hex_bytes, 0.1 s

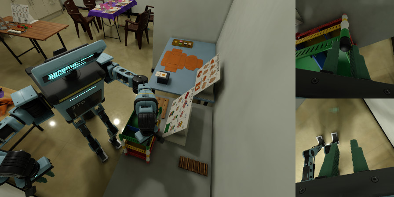R -457 713 146, 0 100 1, -70 1 -71, 22. L -4 720 319, 1 100 -1, -80 0 -60, 20. Base. Camera 1070, 0 75 66, 100 0 0

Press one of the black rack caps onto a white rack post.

800800800800800800CD78007FF822800800800FFF800800800
